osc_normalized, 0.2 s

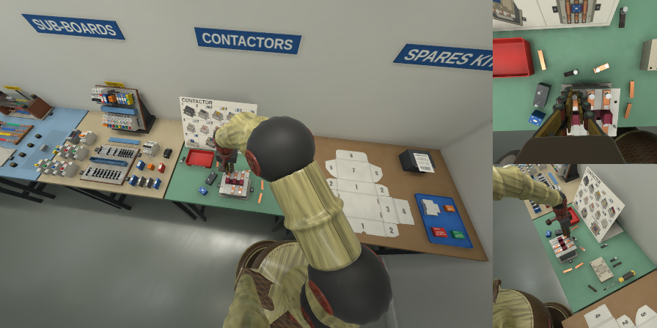R 366 480 107, 0 0 -100, 30 -95 0, 9. Camera 33 226 933, 43 20 -88, 43 -90 0

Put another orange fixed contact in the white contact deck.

[0.000, 0.000, 0.000, 0.000, 0.000, 0.000, 0.64]
